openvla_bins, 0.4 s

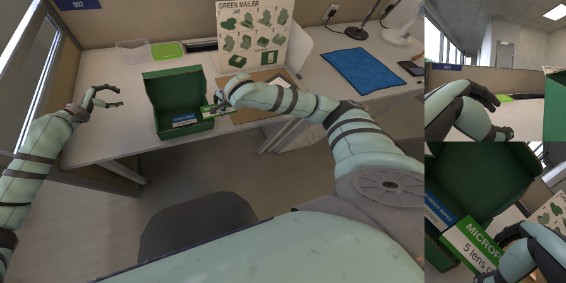R 28 -132 564, -5 44 90, -29 -86 41, 49, tips 13 8 104, 18 70 105, 4 70 105. L -344 -163 517, 70 -18 69, 29 95 -5, 36, tips 12 -15 104, 17 -64 105, 3 -63 105. Base. Head -16 53. Camera 552, 5 -45 -89

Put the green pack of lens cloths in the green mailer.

50 138 123 127 128 128 108 128 128 128 128 128 128 128 128 128 127 128 128 128 128 128 114 128 128 128 128 128 128 128 128 128 128 128 128 128 128
